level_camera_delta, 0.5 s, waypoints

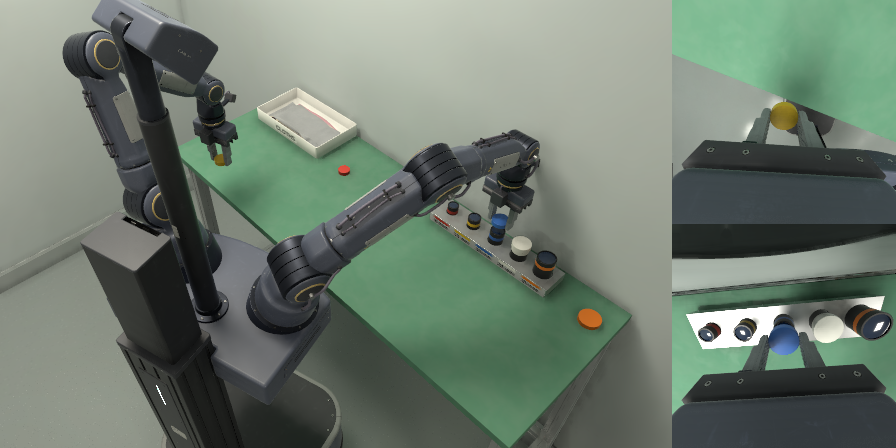R 389 1044 1023, 0 100 0, 66 0 -75, 43. L -339 1020 1253, 0 100 1, 86 1 -51, 38. Base. Camera 2002, -2 72 70, 100 2 0

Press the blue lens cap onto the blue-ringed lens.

R500506500500500500490 L500500500500500500490 B500500500
